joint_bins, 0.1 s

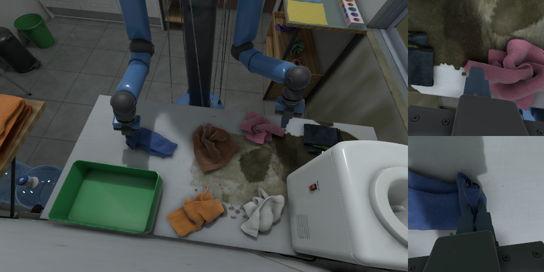R joints -8 9 95 -14 -103 -7, 495 -211 816, 5 -23 -97, 20 -95 23, 8. L joints 35 -4 121 -2 -102 -45, 375 432 873, 18 18 -97, -15 -97 -20, 0. Torso joints 683. Base. Camera 823 145 1540, -45 -5 -89, -14 99 2

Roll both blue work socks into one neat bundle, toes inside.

118 129 122 112 129 139 0 128 128 128 128 128 128 0 128 128 128 128
